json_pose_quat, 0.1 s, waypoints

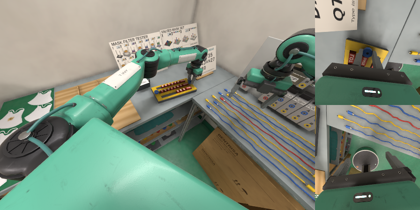R 560 -143 232, 0 0 -100, 0 -100 0, 110. L 802 135 54, -1 1 -100, -52 -85 0, 29. Base. Head 29 51. Camera 123 37 559, 55 31 -78, 49 -87 0
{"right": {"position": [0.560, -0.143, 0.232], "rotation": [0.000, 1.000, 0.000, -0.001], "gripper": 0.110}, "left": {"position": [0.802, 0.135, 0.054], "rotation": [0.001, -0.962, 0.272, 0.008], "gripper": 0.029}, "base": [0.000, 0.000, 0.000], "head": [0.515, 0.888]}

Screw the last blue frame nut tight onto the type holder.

{"left": {"position": [0.803, 0.135, 0.055], "rotation": [-0.003, -0.857, 0.515, 0.002], "gripper": 0.001}}
